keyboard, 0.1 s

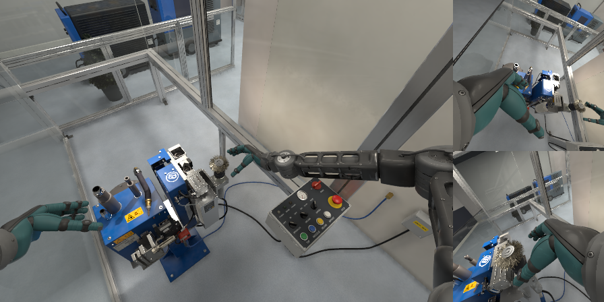R 23 637 479, -81 59 -9, -10 1 100, 96, tips 16 -10 124, 21 103 125, 4 104 125, -12 104 121. L -301 430 178, 67 64 38, 72 -42 -56, 96, tips 15 12 123, 21 -106 124, 4 -106 125, -13 -107 122. Base. Head -36 50. Camera 820, 0 77 64, 100 0 0

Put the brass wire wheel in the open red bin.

R> a6 s1 e1 l2
